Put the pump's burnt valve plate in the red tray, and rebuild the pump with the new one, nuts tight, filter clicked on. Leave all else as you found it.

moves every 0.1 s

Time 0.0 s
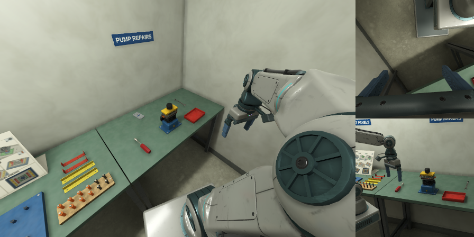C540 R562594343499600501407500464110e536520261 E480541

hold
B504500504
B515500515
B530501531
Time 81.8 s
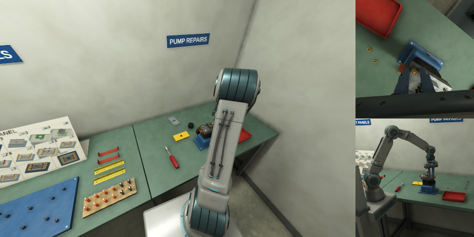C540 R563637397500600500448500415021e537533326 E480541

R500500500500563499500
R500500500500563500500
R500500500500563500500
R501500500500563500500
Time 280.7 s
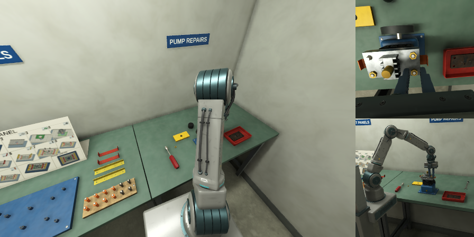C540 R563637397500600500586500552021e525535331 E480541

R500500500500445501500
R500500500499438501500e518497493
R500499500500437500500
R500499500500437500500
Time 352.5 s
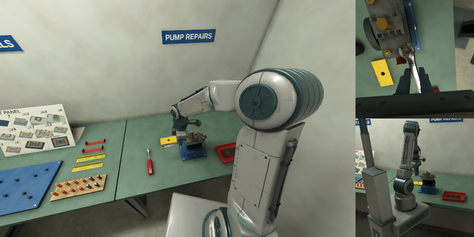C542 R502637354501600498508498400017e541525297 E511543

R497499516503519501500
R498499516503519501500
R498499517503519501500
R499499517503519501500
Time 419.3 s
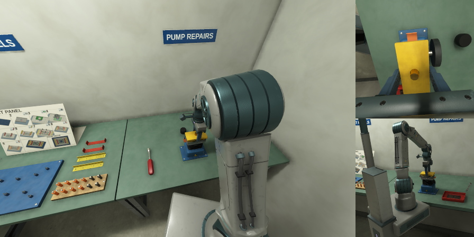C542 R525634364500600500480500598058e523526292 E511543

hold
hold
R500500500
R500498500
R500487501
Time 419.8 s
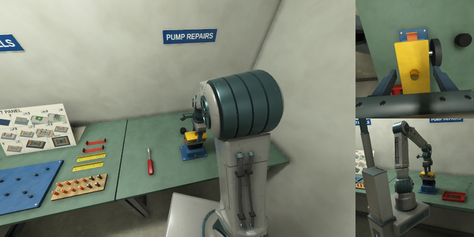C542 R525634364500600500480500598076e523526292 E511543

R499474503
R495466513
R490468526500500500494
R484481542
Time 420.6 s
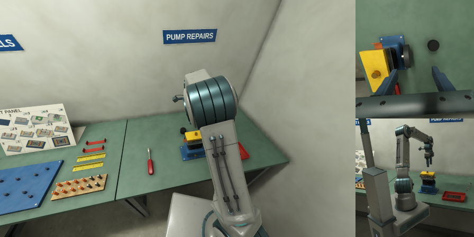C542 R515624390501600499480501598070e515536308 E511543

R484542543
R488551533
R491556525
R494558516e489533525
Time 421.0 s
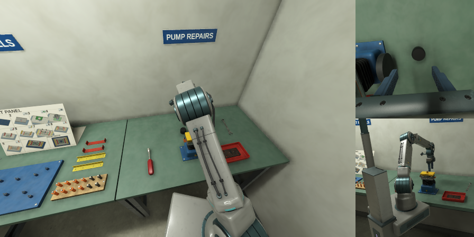C542 R509643404501600499480501598070e510551324 E511543

R496557510
R498548504
R500535501
R501519500
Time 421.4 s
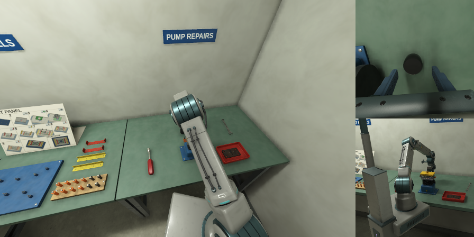C542 R508662407500600499480501598070e507561331 E511543

hold
hold
hold
hold
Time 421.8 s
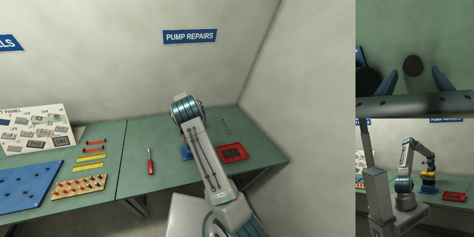C542 R508664407500600500480500598070e507562331 E511543

R500510498
R499520496
R499524497
R500519499
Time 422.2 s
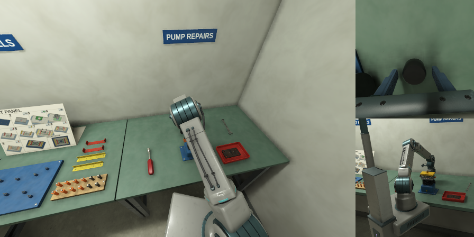C542 R508671406500600500480500598070e507564333 E511543

R500510500
R500504499
hold
hold
hold
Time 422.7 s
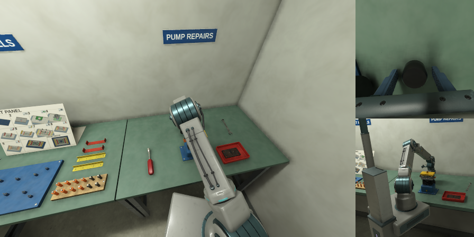C542 R507673406500600500480500598070e507566333 E511543

R500500500500500500460
R500500500500500500460
R500500500500500500460
R500500500500500500490
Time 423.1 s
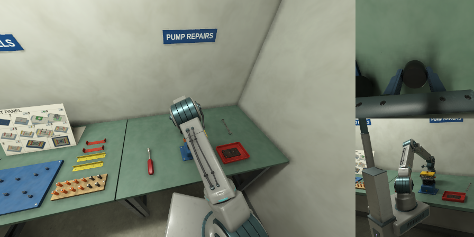C542 R507673406500600500480500598047e506566333 E511543

R500500500500500500490
R500500500500500500490
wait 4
R501488500
R501475500
R501459499
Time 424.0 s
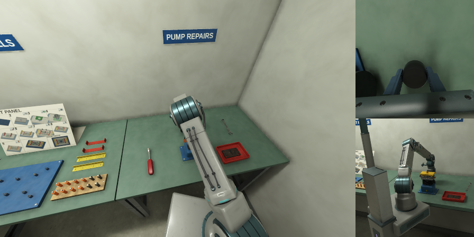C542 R508667406500600500480500598047e507563332 E511543

R501450496
R503444494
R504443490
R505444485500500500500
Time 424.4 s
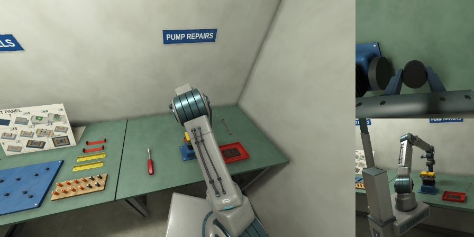C542 R509644403500600500480500598047e509552324 E511543

R507446481
R510450474
R513455468
R515462461
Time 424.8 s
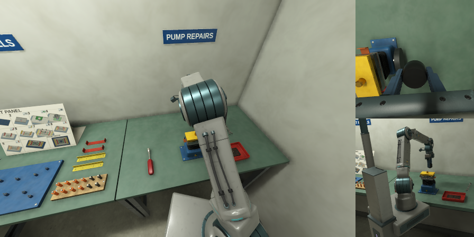C542 R513625392500600501480499598047e514539311 E511543

R517469456
R519478451
R519486449
R518495453
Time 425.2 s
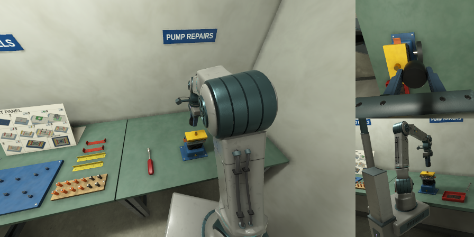C542 R521617372500600501480499598047e522526293 E511543

R515503461
R509511476
R505516488
R501513497
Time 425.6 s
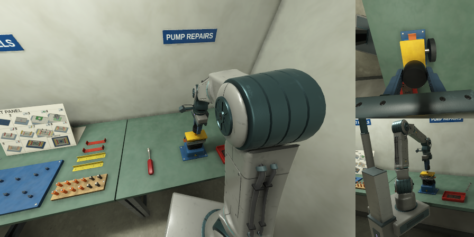C542 R525621363500600500480500598047e527523285 E511543

hold
hold
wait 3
R500500500
R500502500
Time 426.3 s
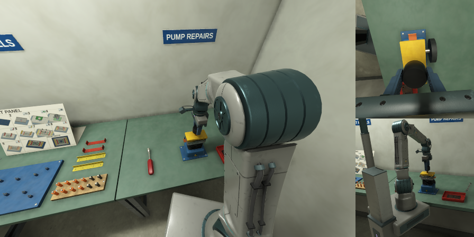C542 R525622364500600500480500598047e527523286 E511543

R500504500
R500505499e495501501
R500505499
R500505499
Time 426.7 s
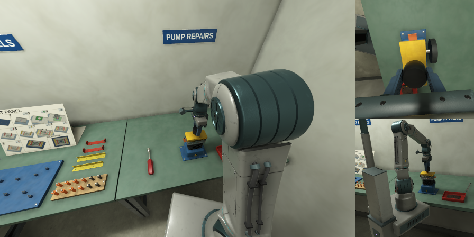C542 R524624363500600500480500598047e526523286 E511543

R500506500
R500506500
R500505500
R500504500
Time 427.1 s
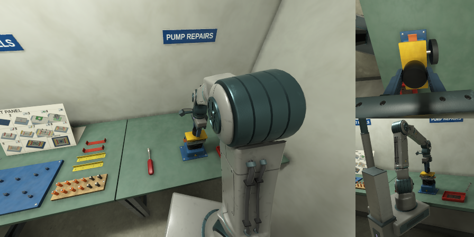C542 R524626363500600500480500598047e525524287 E511543

R501503500
hold
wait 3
R500502500
R500504500
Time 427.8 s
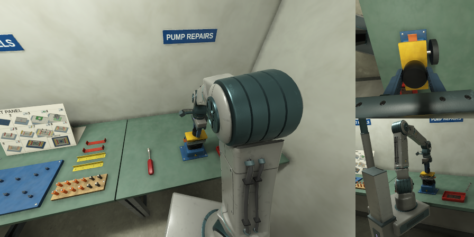C542 R524627364500600500480500598047e525524288 E511543

R500505500
R500507500
R500509500
R500510500
R500512500
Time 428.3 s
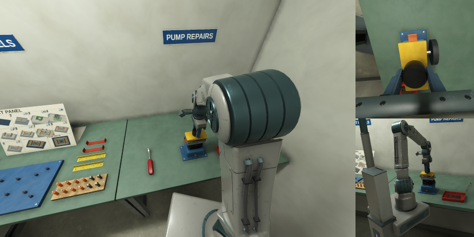C542 R524627364500600500480500598047e525524289 E511543

R501513500
hold
hold
R500506500
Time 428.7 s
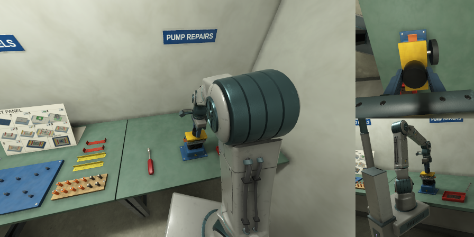C542 R524627364500600500480500598047e525524289 E511543

R500500500
R500499500
hold
hold
R501499500500500500523
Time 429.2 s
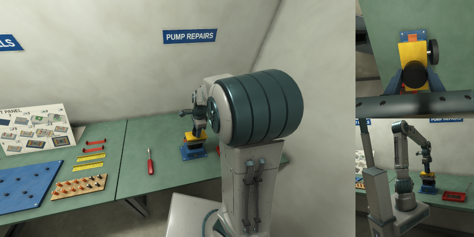C542 R524627363500600500480500598047e525524288 E511543

hold
hold
hold
R500493500
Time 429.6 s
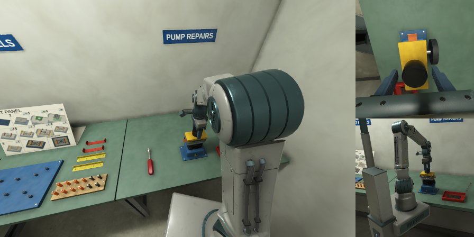C542 R525627363500600500480500598070e525524288 E511543

R500480500
R500465498
R501453494
R502453485
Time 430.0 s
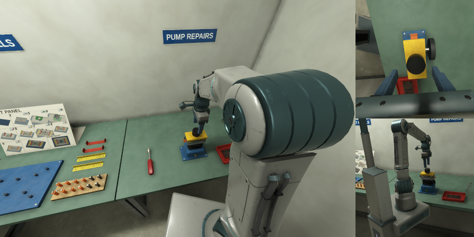C542 R525612362500600500480500598070e529521282 E511543

R504464472
R505482466
R505497470
R503504480
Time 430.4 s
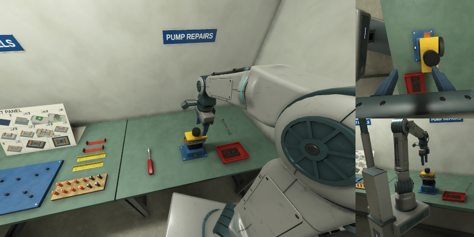C542 R527606350500600501480499598070e541518269 E511543

R501504491
hold
hold
hold
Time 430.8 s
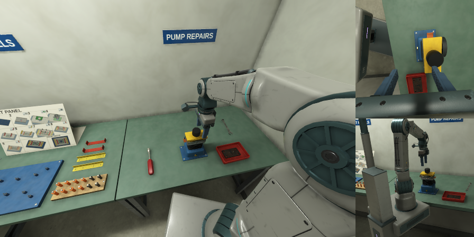C542 R527606349500600500480500598070e542518267 E511543

hold
hold
hold
hold
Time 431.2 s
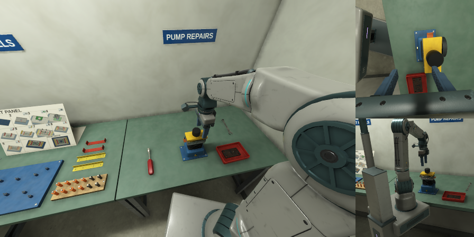C542 R527606349500600500480500598070e542518267 E511543

hold
hold
hold
hold
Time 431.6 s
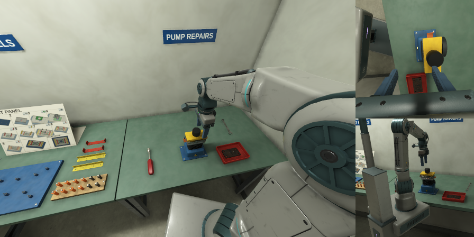C542 R527606349500600500480500598070e542518268 E511543

done
